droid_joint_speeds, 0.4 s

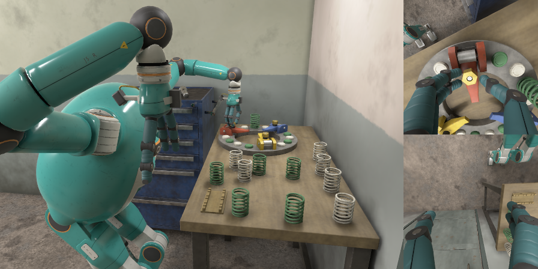R joints 109 120 -44 113 124 -115 -58, 328 -418 1069, 0 0 -100, 0 100 0, 126, tips 0 -75 146, 12 74 147, -12 74 147. L joints 91 118 -66 109 -72 82 78, 405 491 887, -1 1 -100, 46 89 0, 31, tips 0 25 146, 12 -24 147, -12 -23 147. Torso joints 353. Base. Camera 503 -920 1287, -17 93 -31, 98 17 -2

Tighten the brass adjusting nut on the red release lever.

[0.00, 0.00, 0.00, 0.00, 0.00, 0.00, 0.00, 0.00, 0.000, 0.000, 0.000, 0.000, 0.000, 0.000, 0.000, 0.000, 0.000, -0.16, 0.03, 0.13, 0.01, 0.03, -0.03, 1.83, 0.75, 0.000, 0.000, 0.000, 0.000, 0.000, 0.000, 0.000, 0.000, 0.000, 0.000, 0.000, 0.000, 0.000]
